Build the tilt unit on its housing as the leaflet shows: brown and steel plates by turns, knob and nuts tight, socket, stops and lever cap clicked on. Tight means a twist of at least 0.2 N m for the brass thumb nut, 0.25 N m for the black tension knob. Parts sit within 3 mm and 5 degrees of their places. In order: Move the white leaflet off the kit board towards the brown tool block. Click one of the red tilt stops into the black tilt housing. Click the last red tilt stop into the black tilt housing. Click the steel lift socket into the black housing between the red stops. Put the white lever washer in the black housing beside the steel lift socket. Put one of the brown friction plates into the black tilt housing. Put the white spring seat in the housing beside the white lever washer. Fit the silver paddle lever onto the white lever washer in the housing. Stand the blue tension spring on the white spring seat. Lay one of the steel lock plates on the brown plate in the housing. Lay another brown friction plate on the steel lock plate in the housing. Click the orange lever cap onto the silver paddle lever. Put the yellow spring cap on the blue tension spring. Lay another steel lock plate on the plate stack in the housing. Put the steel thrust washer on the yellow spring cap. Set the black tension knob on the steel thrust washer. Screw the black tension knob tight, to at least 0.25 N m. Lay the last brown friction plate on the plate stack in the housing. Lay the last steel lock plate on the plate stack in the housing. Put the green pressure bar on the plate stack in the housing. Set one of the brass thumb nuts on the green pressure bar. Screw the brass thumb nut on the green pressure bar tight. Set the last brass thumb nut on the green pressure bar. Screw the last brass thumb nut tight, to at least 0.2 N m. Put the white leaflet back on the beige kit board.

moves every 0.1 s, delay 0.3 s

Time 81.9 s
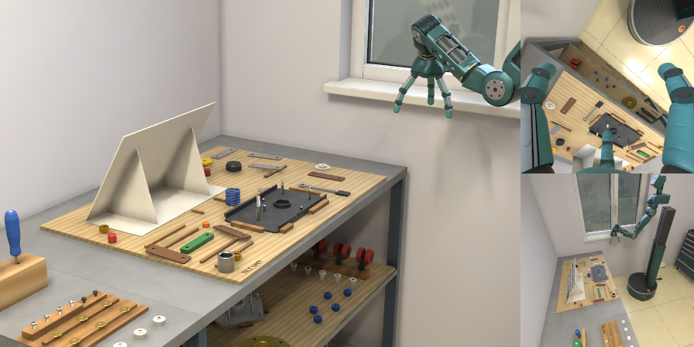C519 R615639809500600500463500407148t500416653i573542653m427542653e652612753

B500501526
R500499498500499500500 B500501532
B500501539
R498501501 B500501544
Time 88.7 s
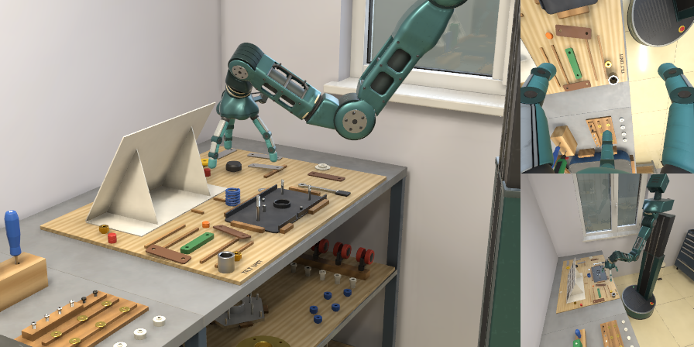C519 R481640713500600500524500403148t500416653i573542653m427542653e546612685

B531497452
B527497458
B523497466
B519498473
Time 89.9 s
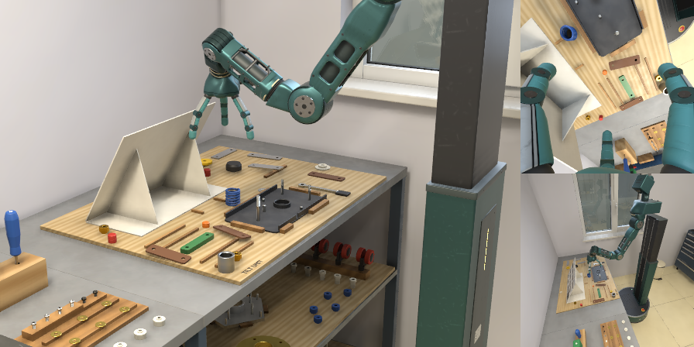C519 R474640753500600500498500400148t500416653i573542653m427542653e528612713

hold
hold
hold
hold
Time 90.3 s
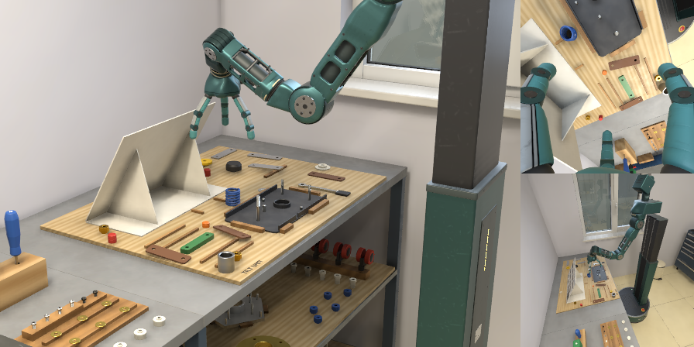C519 R474640753500600500497500400148t500416653i573542653m427542653e528612713

R494489502501501500500 B500500500
R486479506502502500500
R473476511504504500500
R462480514506505500500
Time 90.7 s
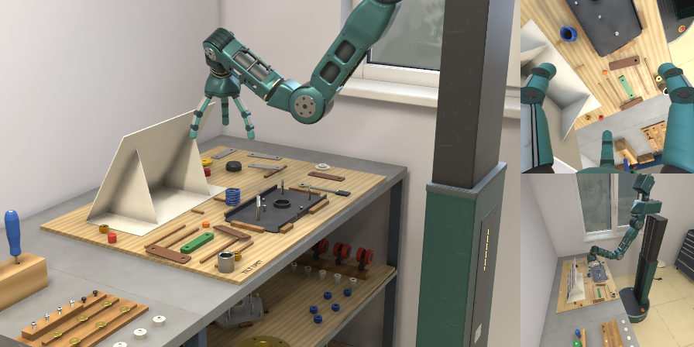C519 R474638754500600501497501400148t500416653i573542653m427542653e527611713

R458483515507506500500
R459487515507506500500
R462489513506505501500
R465490511506504501500
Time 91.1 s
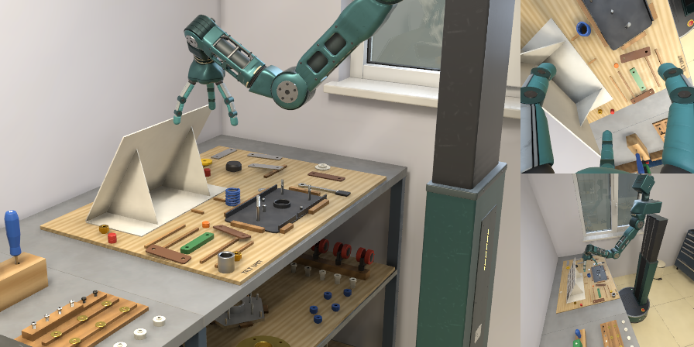C519 R458629760501600509489509401148t500416653i573542653m427542653e514601716

R469491510505504501500
R471492509505504501500
R474492508504503501500
R478491507504503501500
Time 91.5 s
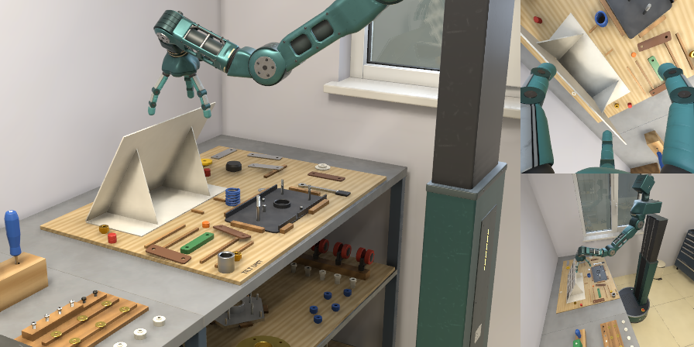C519 R445625765501599516483516403148t500416653i573542653m427542653e502586718

R483488505503502501500
R487486504502502501500
R493491502
hold
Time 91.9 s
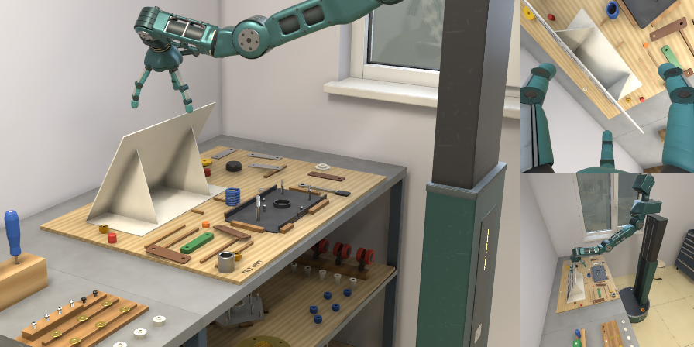C519 R435620768501598521478521405148t500416653i573542653m427542653e494571719

hold
R499500500
hold
R500499500
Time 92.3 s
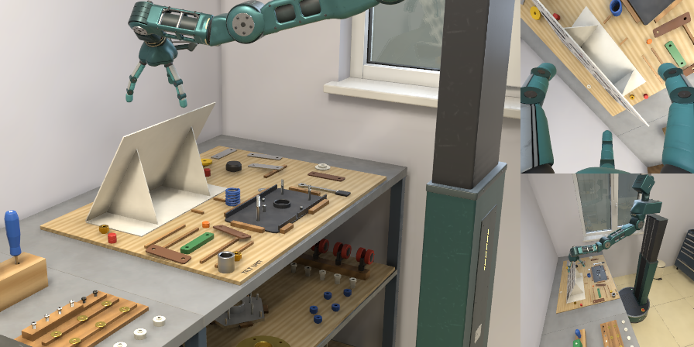C519 R433619768501598522477521405148t500416653i573542653m427542653e492566720

hold
hold
B501500500
B507500500
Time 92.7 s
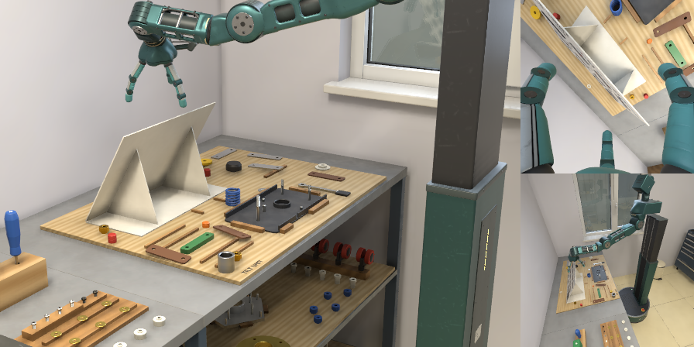C519 R433619768501598522477521405148t500416653i573542653m427542653e492566720

B515500500
B517500502
R497503502500500500500
hold
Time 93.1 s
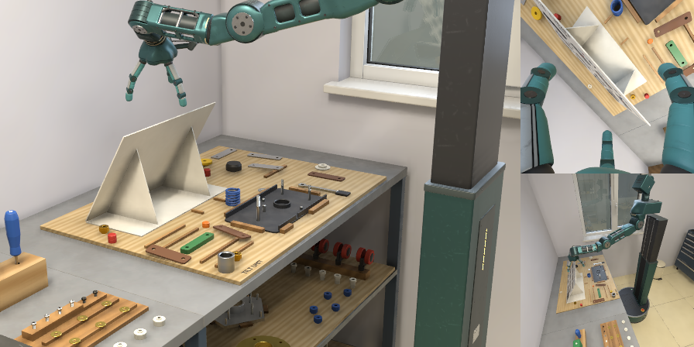C519 R432618770501598522477522405148t500416653i573542653m427542653e490566722

hold
hold
hold
hold
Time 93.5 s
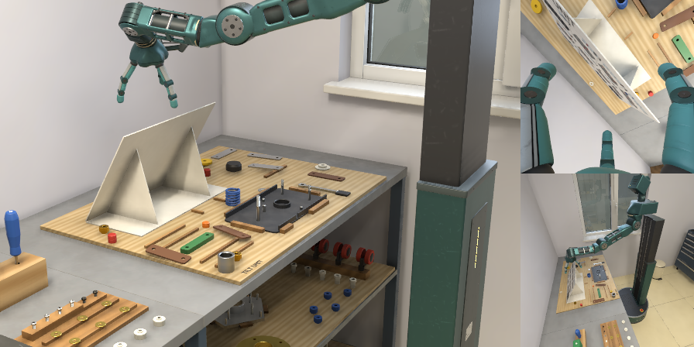C519 R428619770501598522478522405148t500416653i573542653m427542653e488567722

hold
hold
hold
hold
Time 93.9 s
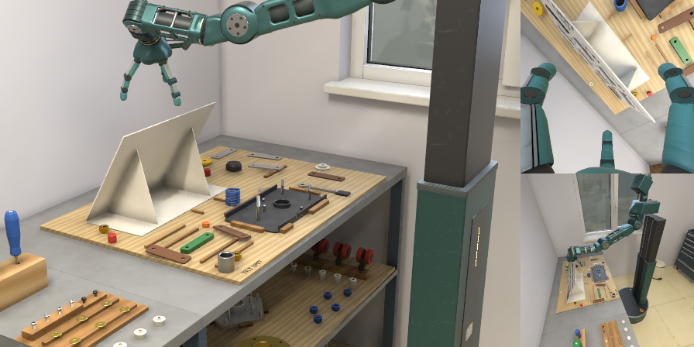C519 R429619771501598522477522405148t500416653i573542653m427542653e488567722

hold
hold
hold
hold
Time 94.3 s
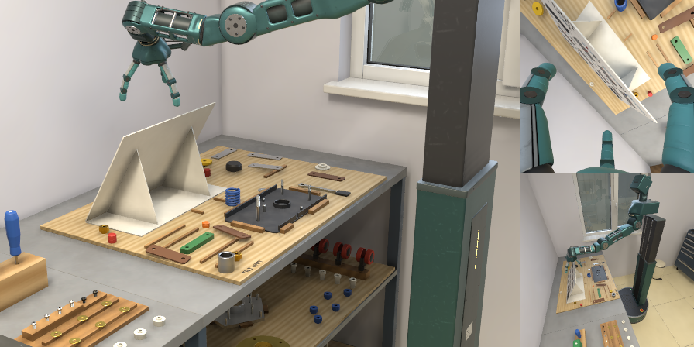C519 R429619771501598522477522405148t500416653i573542653m427542653e488567722

hold
hold
hold
hold
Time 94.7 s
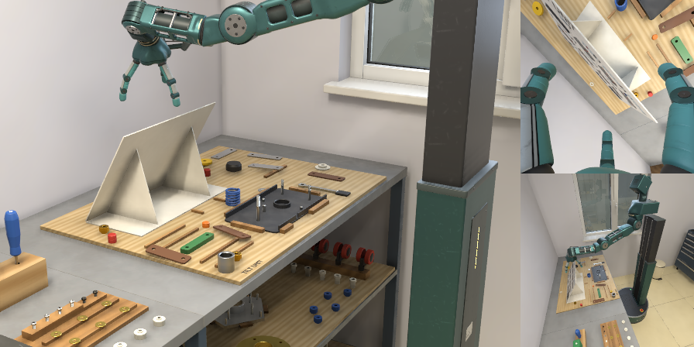C519 R429619771501598522477522405148t500416653i573542653m427542653e488567722

hold
R501493501501500500500t500503500i497498500m503498500
R502486500503499501500t500509500i492496500m508496500
R504484500505499502500t500512500i490494500m510494500
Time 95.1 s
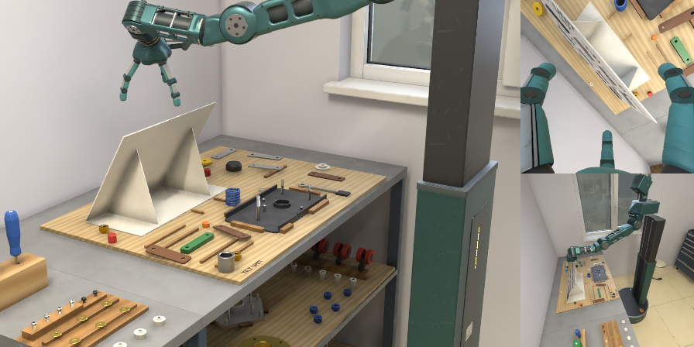C519 R429619771501598522477522405148t500416653i573542653m427542653e488567722

R506485501507499502500t500510500i491495500m509495500
R508487501510498502500t500507500i491495500m509495500
R510489502514497503500t500505500i491495500m509495500
R513492502518497504500t500505500i491495500m509495500
